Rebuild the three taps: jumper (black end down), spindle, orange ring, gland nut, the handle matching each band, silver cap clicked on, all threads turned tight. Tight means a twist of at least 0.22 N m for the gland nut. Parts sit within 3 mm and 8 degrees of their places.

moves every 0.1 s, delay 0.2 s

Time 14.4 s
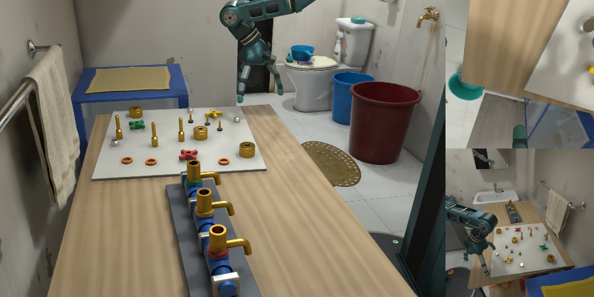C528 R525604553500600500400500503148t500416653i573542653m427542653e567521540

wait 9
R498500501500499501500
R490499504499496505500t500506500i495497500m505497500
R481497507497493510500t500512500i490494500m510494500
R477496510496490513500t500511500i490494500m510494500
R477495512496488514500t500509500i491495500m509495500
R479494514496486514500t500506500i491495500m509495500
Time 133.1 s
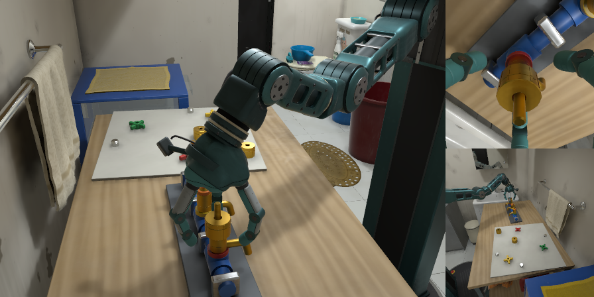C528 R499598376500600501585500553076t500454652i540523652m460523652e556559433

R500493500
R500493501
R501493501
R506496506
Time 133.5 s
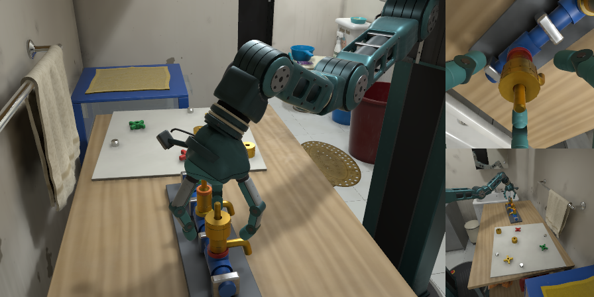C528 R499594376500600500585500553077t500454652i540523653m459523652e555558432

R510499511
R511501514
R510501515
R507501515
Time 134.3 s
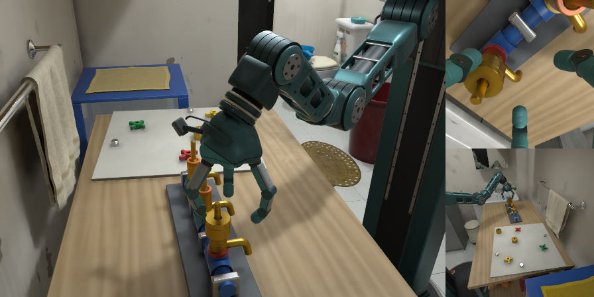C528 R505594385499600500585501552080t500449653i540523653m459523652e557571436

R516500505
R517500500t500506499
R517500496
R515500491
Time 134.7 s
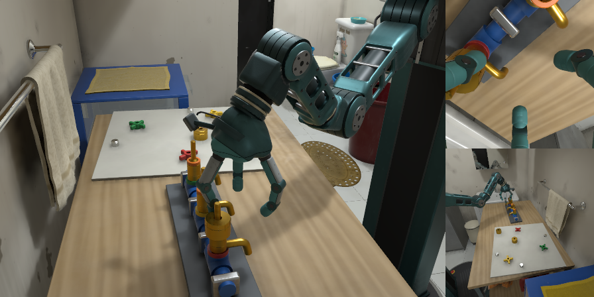C528 R510593388500600500585500552075t500456653i540523653m460523652e560576437

R513501488t500499500
R509501486t500497500
R505500485t500495500
R499500484
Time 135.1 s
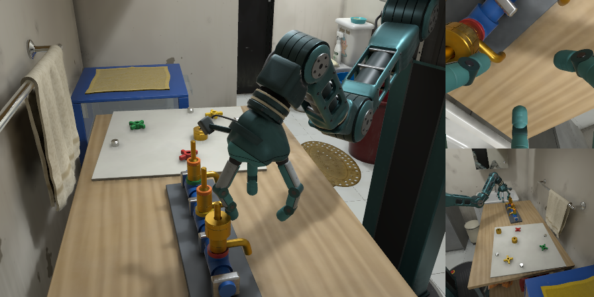C528 R515594384500600500585500552074t500458652i540523653m460523652e563576435

R495500485t500496501
R491500487
R487500490t500495501
R484501494t500495501
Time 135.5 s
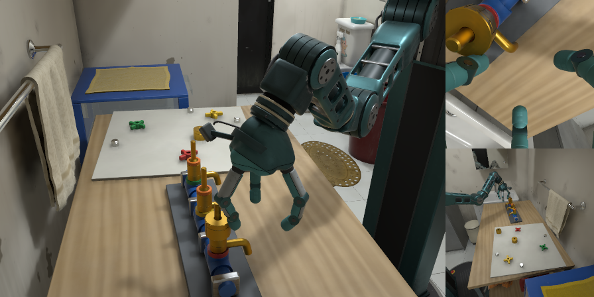C528 R515594378500600500585500553075t500457652i540523653m460523652e563572433

R483501498t500495501
R484500502t500495500
R484500507t500497500
R486500510
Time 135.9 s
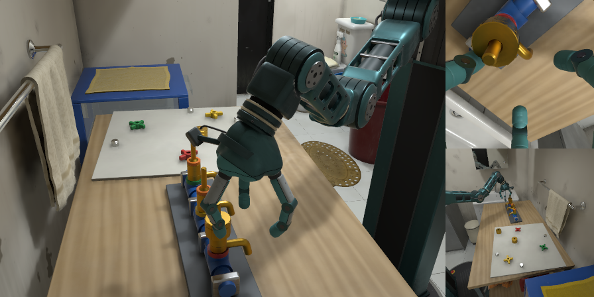C528 R509594376500600500585500553078t500451653i540523653m460523652e560566432

R489500512t500501500
R492500513t500503500
R496501514t500504500
R499500513t500505500
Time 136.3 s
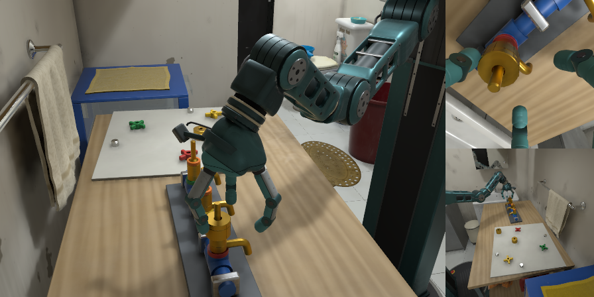C528 R504594380500600500585500553080t500449653i540523653m460523652e557566434

R503501513
R506500513t500507499
R509500512t500507499
R513500509t500508499
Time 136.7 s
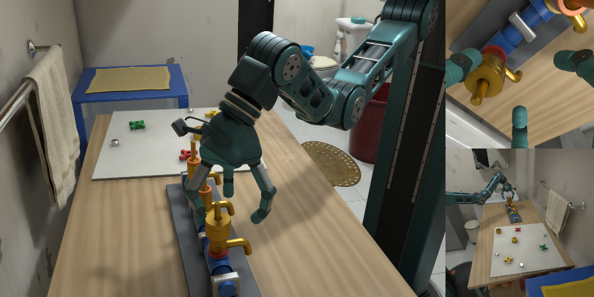C528 R504594384500600500585501552080t500449653i540523653m460523652e557569436

R516500506t500507499
R517500501t500506499
R517500496
R515500492
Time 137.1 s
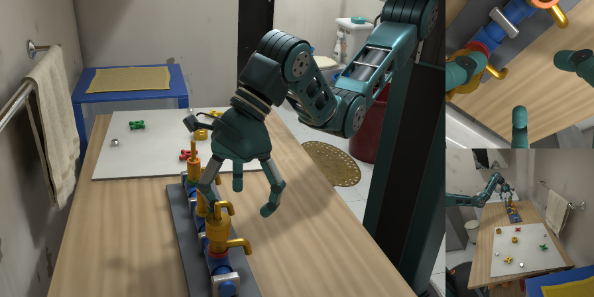C528 R509594388500600500585500552075t500456652i540523653m460523652e559575437

R512500489t500497501
R509500486t500495501
R505500485
R500500484t500496500
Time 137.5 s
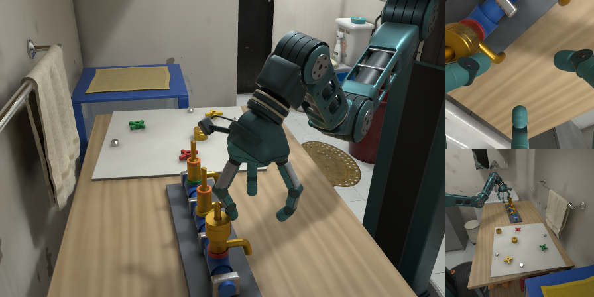C528 R515594385500600500585500552074t500458652i540523653m460523652e562576436

R495500485t500495501
R490501487t500494501
R489501491
R491500496
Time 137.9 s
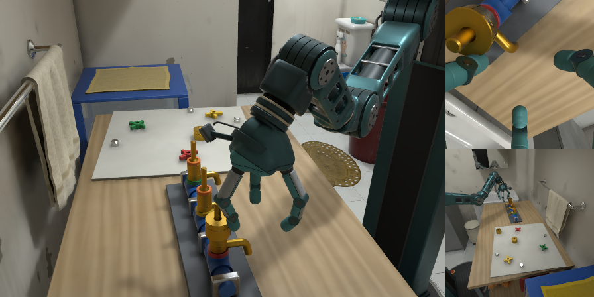C528 R515594378500600500585500553075t500456652i540523653m460523652e563572433

Rt500495500
hold
hold
R493500501
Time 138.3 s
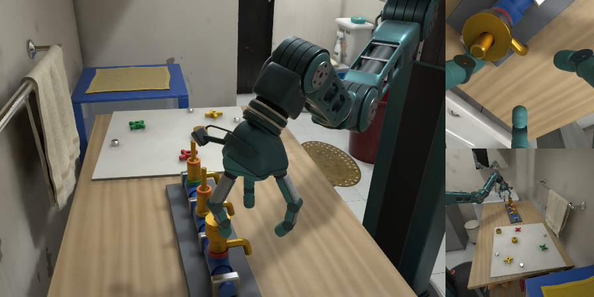C528 R513594376500600500585500553078t500452653i540523653m460523652e562569432

R487501500t500499500
R484500502
R485500506t500500501
R486500509t500501500
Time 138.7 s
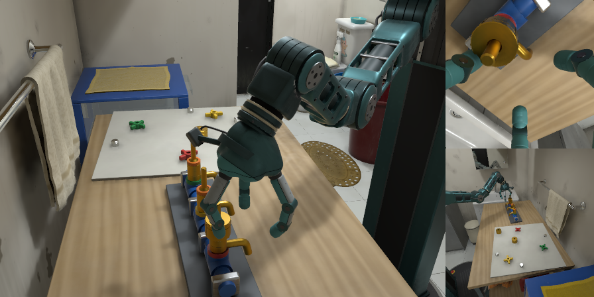C528 R510594376500600500585500553078t500451652i540523653m460523652e561567432

R489500511
R492500513t500504499
R495501514t500505499
R498501515
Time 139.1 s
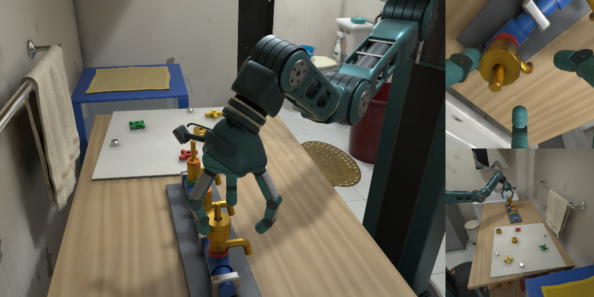C528 R505594379500600500585500553080t500449653i540523653m460523652e558566434

R502500516t500506500
R506500515t500507500
R509500513t500508500
R512501510
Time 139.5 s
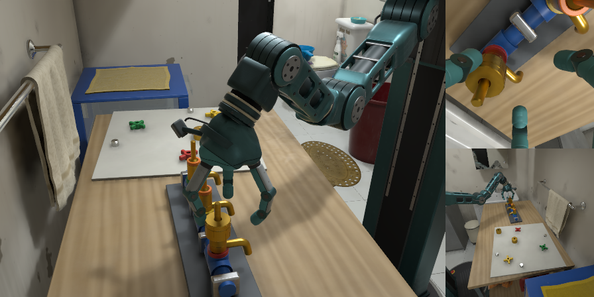C528 R504594384500600500585501552079t500450653i540523653m460523652e557569436

R515501507t500507499
R517501502t500505499
R518500498t500503499
R517500493t500500499
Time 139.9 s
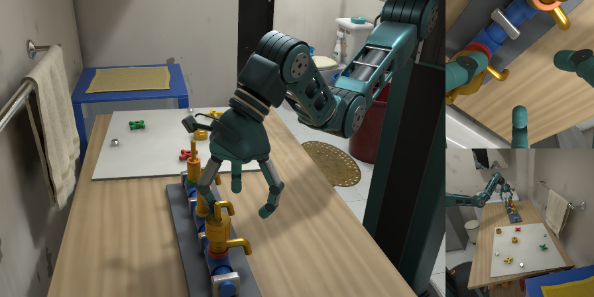C528 R509594388500600500585501552074t500458652i540523653m460523652e559576437

R515500489t500499500
R510500487t500496501
R506500486t500495501
R500500484
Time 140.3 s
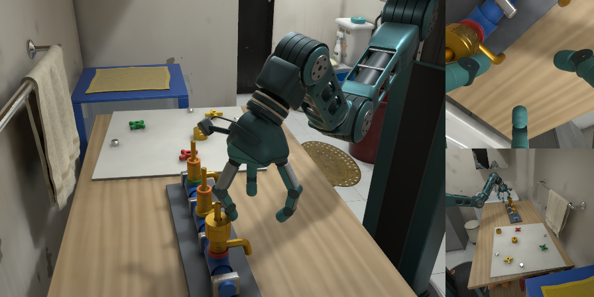C528 R515594384500600500585500552074t500458652i540523653m460523652e563576435

R496501485t500496500
R491500486t500495501
R488501489t500494501
R484500494t500493501
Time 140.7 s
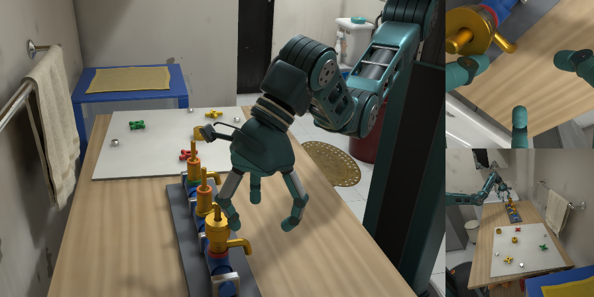C528 R515594378500600500585500553075t500457652i540523653m460523652e563571432

R483500498
R483500502
R485500506
R487500509
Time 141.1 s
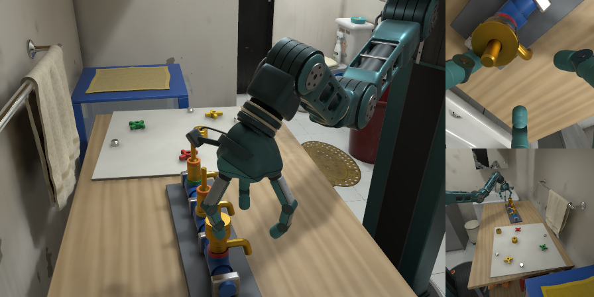C528 R510594375500600500585500553078t500451653i540523653m460523652e561567432

R490500510t500502499
R492501512t500503499
R495501513t500505499
R499500514t500505500
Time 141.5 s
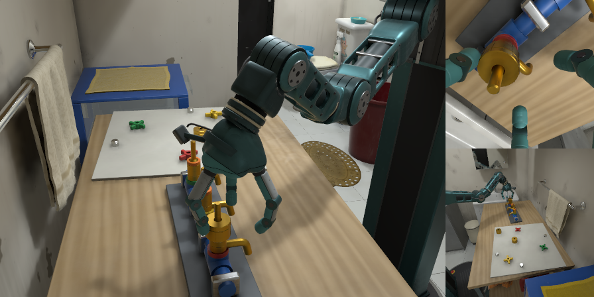C528 R505594379500600500585500553080t500448653i540523653m460523652e558566433

R502500514t500506500
R505500513t500506500
R509500511t500507500
R512500509t500507499
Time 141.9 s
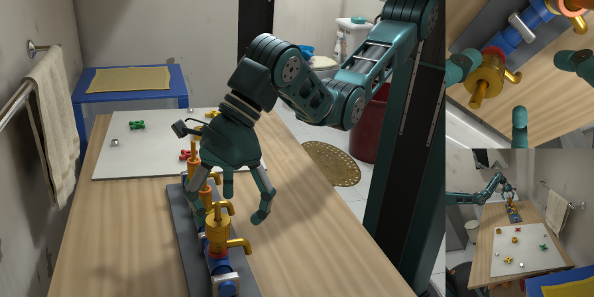C528 R504594385500600500585500552079t500450653i540523653m460523652e557571437

R515500506
R517500501t500505499
R517500497
R515500493
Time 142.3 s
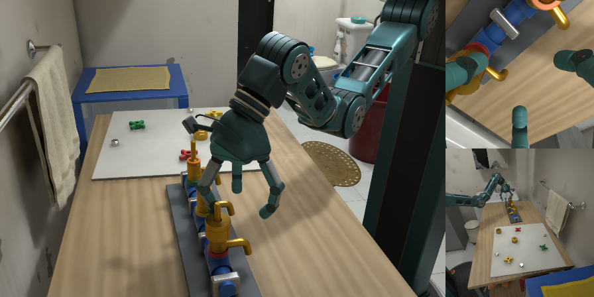C528 R509595388500600500585500552075t500457652i540523653m460523652e559575438

R513500489t500498501
R509500486t500497501
R506500486t500496501
R503500490t500494501
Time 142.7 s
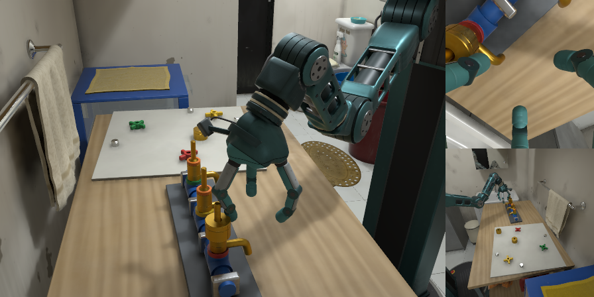C528 R515595385500600500585500552074t500458652i540523653m460523652e562577436

Rt500494500
hold
Rt500495500
R498500499
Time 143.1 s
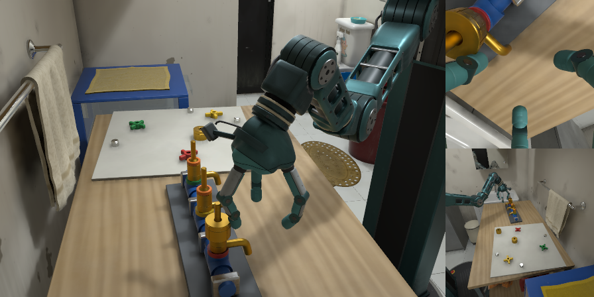C528 R516595382500600500585500553076t500455652i540523653m460523652e563575434

R496499494
R494499489
R490500487t500495501
R487501489t500494501
R484501493t500494501
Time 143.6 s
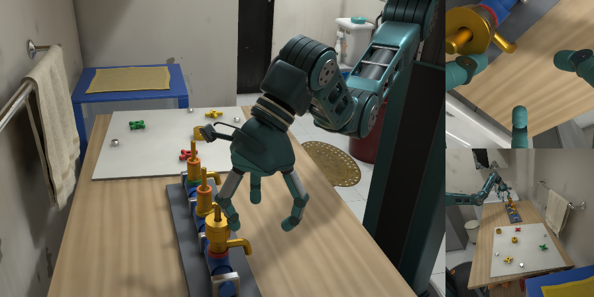C528 R515594379500600500585500553075t500456652i540523653m460523652e563573433

R483501498
R484500502t500496500
R485500506
R486500509t500500499
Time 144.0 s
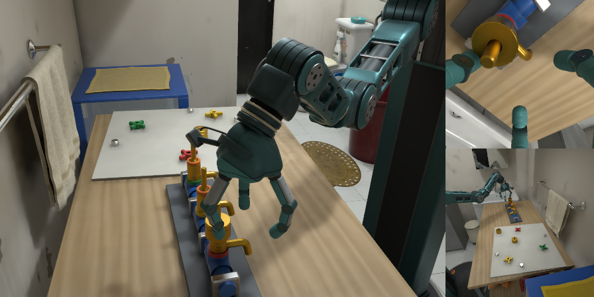C528 R510594376500600500585500553079t500451653i540523653m460523652e561567432

R489500511t500502500
R492500512t500504500
R495501512t500504500
R499501513t500505500
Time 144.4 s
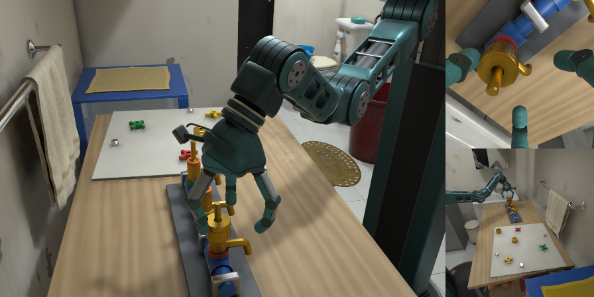C528 R504594380500600500585500553080t500449653i540523653m460523652e558567434

R502500513t500506500
R506500513t500506500
R509500511
R512500509t500507499
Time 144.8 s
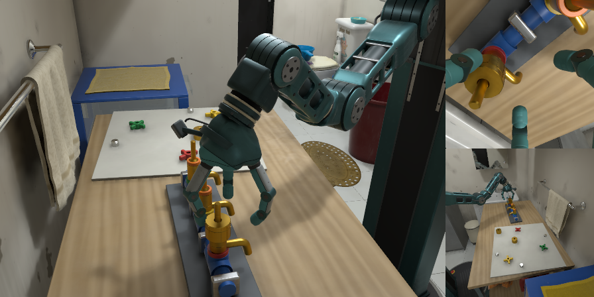C528 R504594385500600500585501552079t500451653i540523653m460523652e557571437

R515500506
R517500501
R517499497
R515500493
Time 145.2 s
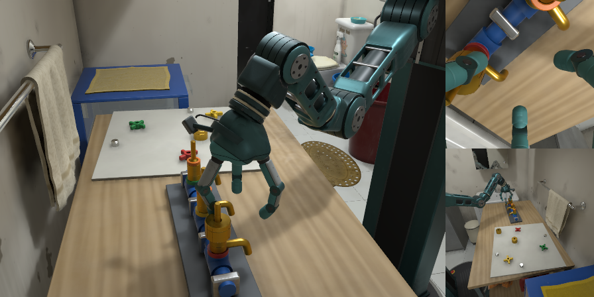C528 R510595388500600500585500552074t500457652i540523653m460523652e560576438

R513501489t500499500
R509501487t500497500
R506500484t500496501
R503499478t500495501
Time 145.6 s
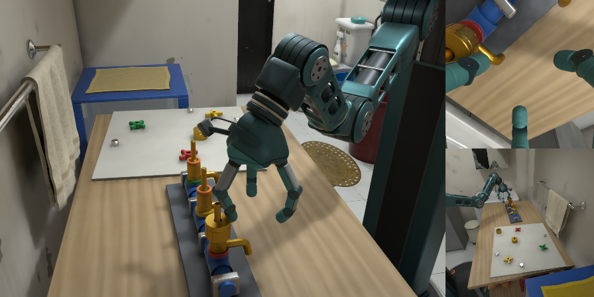C528 R515595384500600500585500552074t500458652i540523653m460523652e563576435

R499500474t500495501
R490500477t500497500
R482500485t500499500
R476499495
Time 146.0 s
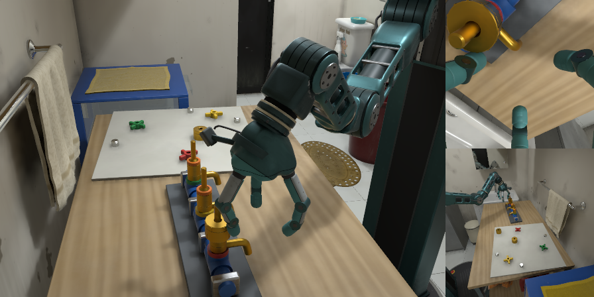C528 R516595376500600500585500553077t500454653i540523653m460523652e564572432

R474499501t500503500i497499499m502499500
R472501505t500508493i493496491m507496492
R472503507t500512488i489494486m510494487
R481505505499497500500t500512485i490494486m511494486
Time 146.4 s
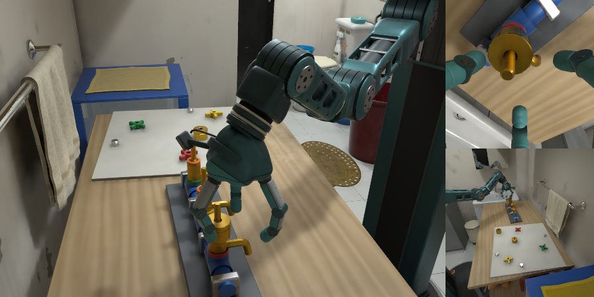C528 R506595374500600500585500552075t500454652i539523652m460523652e559562431

R492507502499494500500t500513493i491495497m509495497
R499510500500493501500t500497502i500500498m500500498
R501510500500493501500t500497501i500500498m501500498
Rt500497498m500500496
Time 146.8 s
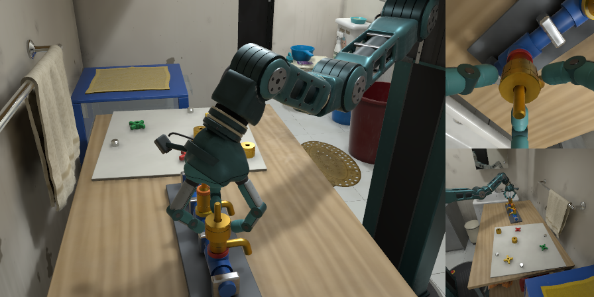C528 R499597376501600500582500557045t500470639i527515640m473516640e555559433

R500502500t500504495i500500499m500500499
Rt500512494i487492492m513492492
R500500500t500501498i499500499m503498499
Rt500501500i497498500m504498500
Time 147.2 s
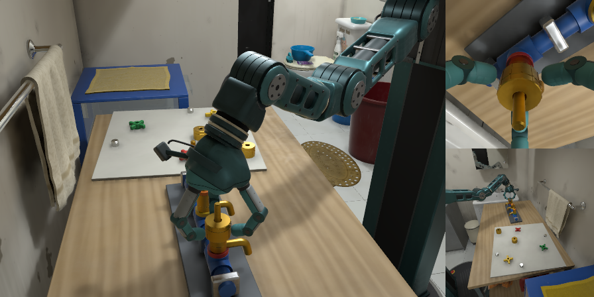C528 R499599376500600500579500561042t500470637i525514636m475514637e555561434

Rt500503499i492496499m508495498
Rt500514493i480488489m520488488
Rt500521487i472484478m528484477
Rt500520487i471483475m529483474
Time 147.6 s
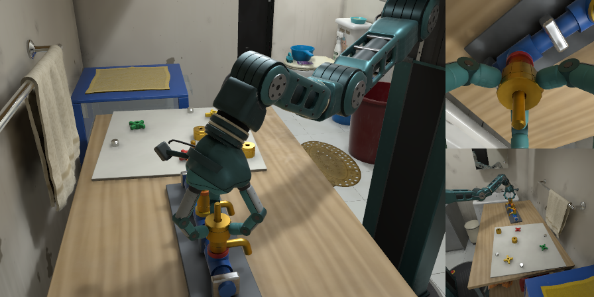C528 R500599376500600500579500561035t500473636i522513636m478513636e555561434

R499500500500503500500
R499500500500517500500
R499501500500533500500
R499501500500540500500t500520486
R499501500500539500500
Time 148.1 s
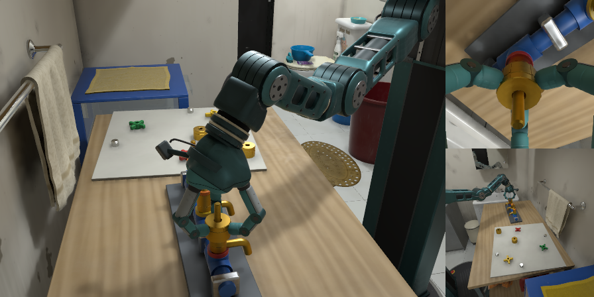C528 R500599376500600500584500554034t500474636i521512636m478512637e556561433

R499501500500528500500
R499500500500513500500
hold
hold
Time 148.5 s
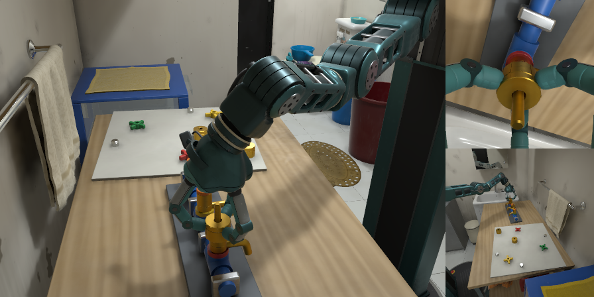C528 R500599376499600500600501504034t500474636i521512636m478512637e558548428

Rt500518488i473485477m528484477
Rt500509495i486492491m514492491
Rt500499500i499500500m501500500
Ri501500500m499500500
Rt500498500i501501500m498501500
R499500500500498499500t500497500i502501500
R499500500500487499500t500496500i503502500m497502500
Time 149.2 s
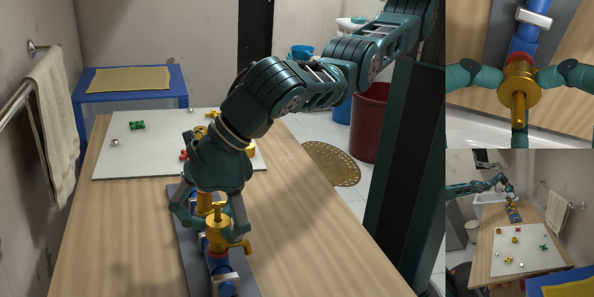C528 R500599376499600500600501503037t500473636i523513637m477513637e558548428

R500500500500475500500t500496500i505503499m495503499
R500501501500465500500m496502499
R500500500500460500500i502501500m498501500
R499500500500465500500
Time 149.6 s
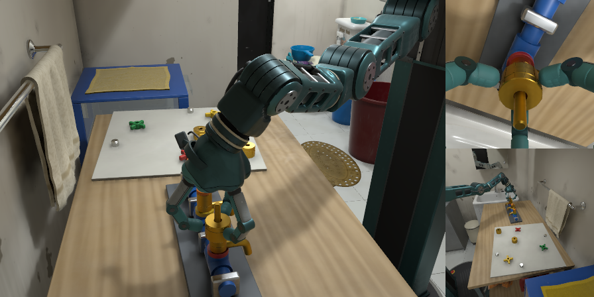C528 R499599376500600500598500520043t500469636i526515637m474515637e557554430

R500500500499480500500
hold
hold
Rt500504501i496497500m504498500
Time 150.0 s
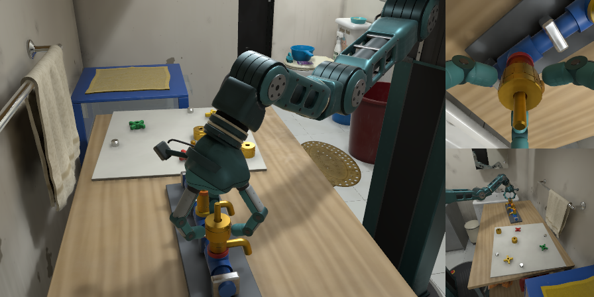C528 R499599376500600500579500561048t500468636i528516637m472516637e555561434

hold
Ri495497500m505497500
Rt500505500i495497500m505497500
Rt500505500i495497500m501500500
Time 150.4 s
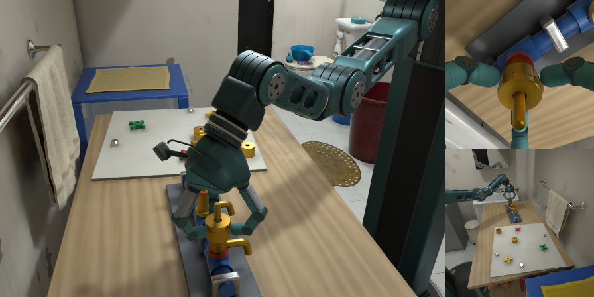C528 R499599376500600499579500561040t500471637i524514637m475514637e555561434

Ri500500499m500500499
Rt500506496i490494493m511493493
Rt500512491i481489486m521488485
R500500500500508500500t500514490i478488484m523487483
